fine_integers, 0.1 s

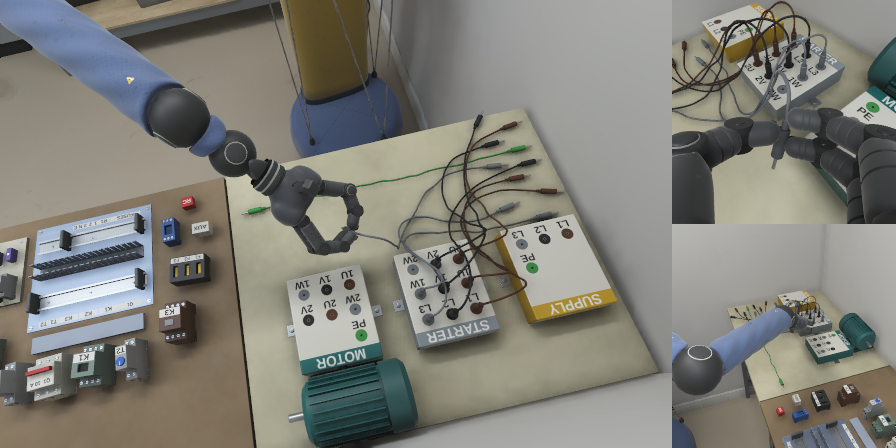R 924 -233 144, 51 59 -63, 71 -70 -8, 4, tips 0 -15 159, 15 12 161, -15 12 161. Camera 1202 -291 846, -40 4 -92, 31 95 -9
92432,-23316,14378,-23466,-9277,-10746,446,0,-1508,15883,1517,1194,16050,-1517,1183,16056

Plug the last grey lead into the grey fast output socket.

94894,-20266,14840,-22087,-8095,-13859,0,0,-1008,15683,1517,854,15830,-1517,849,15843
